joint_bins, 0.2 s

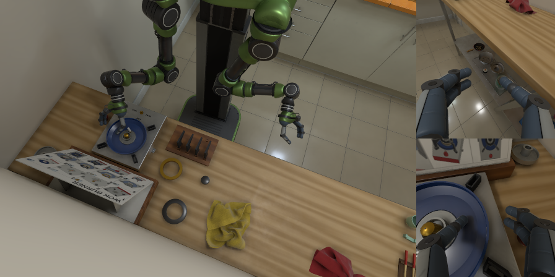R joints 27 -2 132 44 -98 77, 514 -347 80, 63 -23 -74, -23 -97 11, 65, tips 0 -41 146, 12 43 146, -12 40 147. L joints 94 -26 137 65 -98 43, 240 517 42, 53 63 -57, 76 -65 0, 50, tips 0 34 145, 12 -33 147, -12 -33 147. Torso joints 546. Base. Camera 869 221 1190, -38 -9 -92, -33 94 4

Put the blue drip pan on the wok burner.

128 128 128 128 128 128 227 128 116 128 128 140 128 128 141 128 128 128 128 128 128 128 101 128 128 128 128 128 128 128 128 128 128 128 128 128
